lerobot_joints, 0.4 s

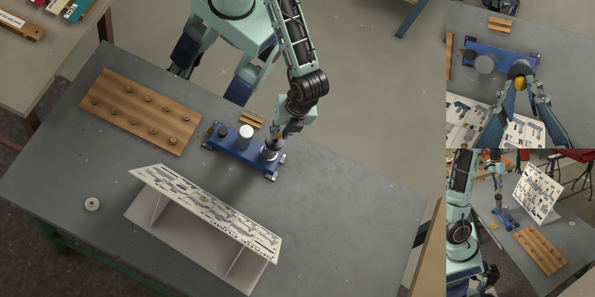R joints -31 27 33 97 -15 64 24, 299 394 214, -4 -5 -100, -69 72 -1, 20. Torso joints 354. Base. Camera 978 559 1495, -38 -18 -91, -64 75 12
{"j1.pos": -30.7, "j2.pos": 26.9, "j3.pos": 32.6, "j4.pos": 97.1, "j5.pos": -15.0, "j6.pos": 64.1, "j7.pos": 24.2, "grip.pos": 15, "t1.pos": 353.9, "forward.pos": 0.0, "left.pos": 0.0, "turn_left.pos": 0.0}

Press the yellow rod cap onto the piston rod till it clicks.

{"j1.pos": -31.0, "j2.pos": 27.9, "j3.pos": 32.1, "j4.pos": 97.9, "j5.pos": -15.6, "j6.pos": 62.6, "j7.pos": 24.7, "grip.pos": 9, "t1.pos": 353.9, "forward.pos": 0.0, "left.pos": 0.0, "turn_left.pos": 0.0}
